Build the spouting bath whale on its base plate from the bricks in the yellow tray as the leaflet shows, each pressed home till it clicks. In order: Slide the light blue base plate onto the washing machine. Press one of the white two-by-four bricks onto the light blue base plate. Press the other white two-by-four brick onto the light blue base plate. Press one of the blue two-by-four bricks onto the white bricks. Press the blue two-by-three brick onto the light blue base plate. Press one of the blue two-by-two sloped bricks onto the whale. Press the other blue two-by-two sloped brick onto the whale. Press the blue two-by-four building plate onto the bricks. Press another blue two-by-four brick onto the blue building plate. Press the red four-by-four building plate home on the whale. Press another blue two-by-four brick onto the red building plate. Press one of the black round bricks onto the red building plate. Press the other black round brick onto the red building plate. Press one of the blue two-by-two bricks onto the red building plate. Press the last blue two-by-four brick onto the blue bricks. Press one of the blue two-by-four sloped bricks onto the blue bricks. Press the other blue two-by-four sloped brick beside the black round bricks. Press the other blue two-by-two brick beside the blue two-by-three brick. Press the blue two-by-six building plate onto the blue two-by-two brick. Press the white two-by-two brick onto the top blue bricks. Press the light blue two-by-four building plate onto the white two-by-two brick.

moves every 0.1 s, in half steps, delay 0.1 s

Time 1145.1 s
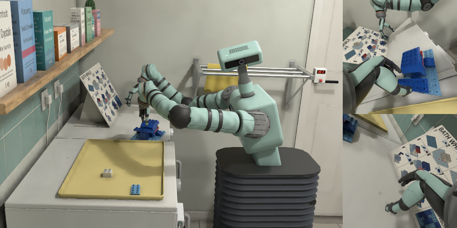C517 R453647776501600500414501448064t513501604i518578605m503578605e528647777 L471643685504600500539499408028t513490604i513435605m505463562e511607598

L483496512499448506500t500496500
L492496507502470505500t500499500i500501500
L499496502501490503500t501493499i501507499m500500499
L501498498499498502500t500499500i500500501m500500501
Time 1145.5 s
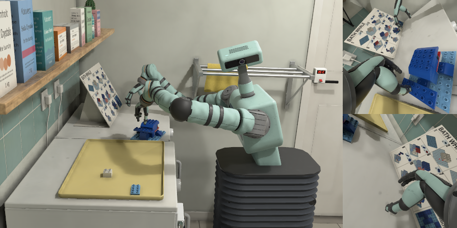C517 R453647776501600500414501448064t513501604i518578605m503578605e528647777 L467643687500600501564501424025t513488604i513437605m505463562e512601600

Lt500498500i500498500
Lm500500501
L504498497
L504512497i500499500
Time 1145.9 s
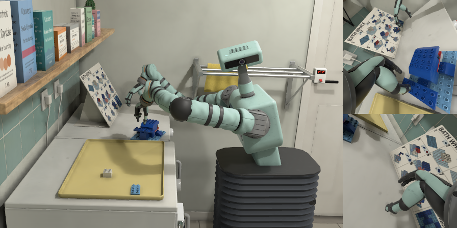C517 R453647776501600500414501448064t513501604i518578605m503578605e528647777 L467643687499600500565501424023t513485604i513437605m505463563e512601601

L502528496500498500500
L502528496
L503520499
L503516499e498508504
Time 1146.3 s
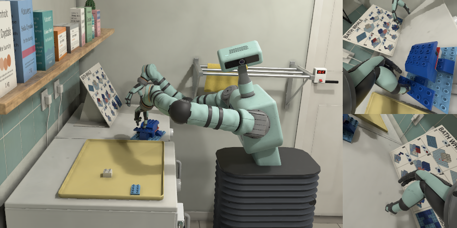C517 R453647776501600500414501448064t513501604i518578605m503578605e528647777 L467649687499600500565500424023t513485604i513436605m505463563e511603600

L504512497
L502514496
L499514497
L499514497t500501501
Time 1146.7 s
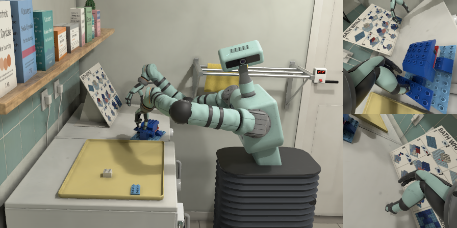C517 R453647776501600500414500448064t513501604i518578605m503578605e528646777 L467651687499600500565500424023t512485604i513436605m505463563e511604601

hold
hold
hold
L500502496t501502501
L500488496
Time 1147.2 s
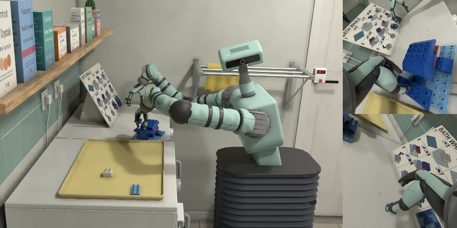C517 R453647776501600500414501448064t513501604i518578605m503578605e528647777 L467651687500600499565499424022t512484604i513436605m505463563e511604601

L501466498
L502444492502498501500t500501500
L497440458502486501500t500499499
L487446424502472501500
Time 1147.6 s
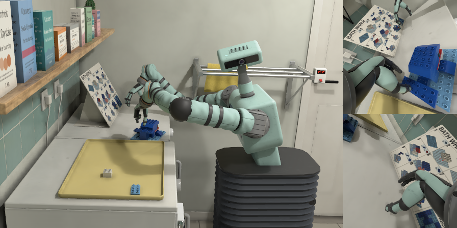C517 R453647776501600500414501448064t513501604i518578605m503578605e528647777 L466643685500600500567500426024t513486605i513436605m505463563e512601600

L477464396500468500500
L472480383500472500500
L472490378500474500500
L474494379498474499500e534494437
